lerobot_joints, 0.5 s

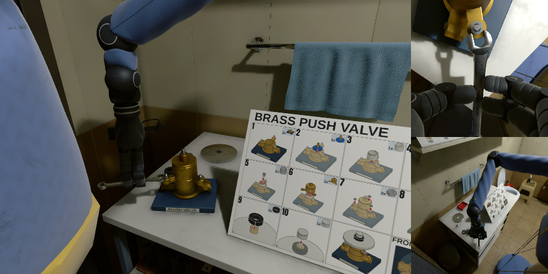R joints 88 4 -118 106 -64 -4 -23, 539 121 886, -9 -3 -100, -84 -54 9, 6, tips 0 -16 158, 15 13 160, -15 13 160. Torso joints 870. Camera 69 -281 1276, 84 36 -42, 37 -93 -4
{"j1.pos": 88.1, "j2.pos": 4.1, "j3.pos": -118.0, "j4.pos": 105.7, "j5.pos": -63.9, "j6.pos": -3.9, "j7.pos": -22.9, "grip.pos": 4, "thumb_x.pos": 0.0, "thumb_y.pos": -15.8, "thumb_z.pos": 158.3, "index_x.pos": 15.2, "index_y.pos": 12.8, "index_z.pos": 160.5, "middle_x.pos": -15.2, "middle_y.pos": 12.6, "middle_z.pos": 160.3, "t1.pos": 870.1}

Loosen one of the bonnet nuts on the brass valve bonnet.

{"j1.pos": 88.1, "j2.pos": 4.4, "j3.pos": -118.0, "j4.pos": 105.6, "j5.pos": -63.9, "j6.pos": -3.8, "j7.pos": -23.2, "grip.pos": 0, "thumb_x.pos": 0.0, "thumb_y.pos": -11.8, "thumb_z.pos": 156.0, "index_x.pos": 15.2, "index_y.pos": 9.7, "index_z.pos": 159.1, "middle_x.pos": -15.2, "middle_y.pos": 7.6, "middle_z.pos": 157.3, "t1.pos": 870.2}
